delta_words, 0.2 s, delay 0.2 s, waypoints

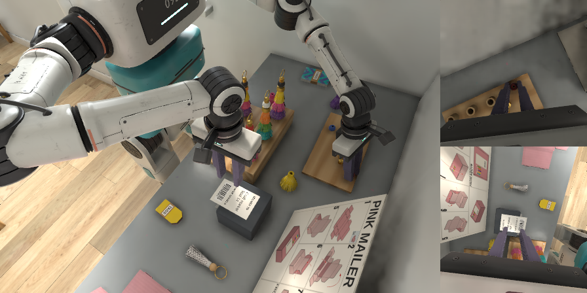R -25 558 322, 0 100 -1, -84 0 54, 33. L 328 745 421, 18 97 -19, -74 0 -68, 21. Base. Camera 773, -7 81 59, 100 8 0

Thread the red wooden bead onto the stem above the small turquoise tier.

R right 0 L left 44 up 57 away 8 close 2 B500500500
